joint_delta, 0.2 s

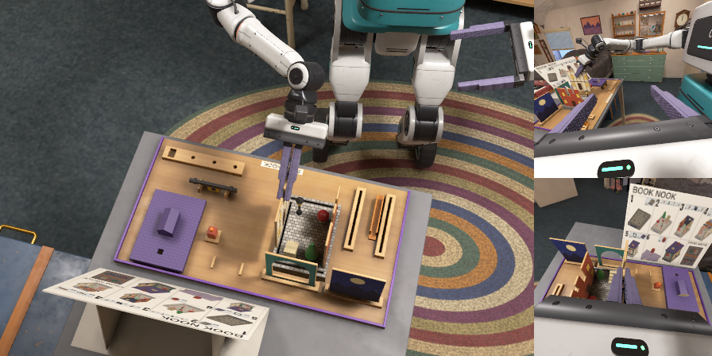R joints 79 47 -74 93 -137 71 58, 688 -299 216, 73 -13 -67, -18 -98 0, 5. L joints 17 42 -2 125 113 -72 142, 364 82 295, 6 -98 -21, -99 -8 7, 128. Torso joints 342. Base. Camera 1368 -264 1550, -47 -5 -88, -7 100 -2

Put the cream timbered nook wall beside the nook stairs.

R478502482498477472522495 L505502500502502500506500 T497
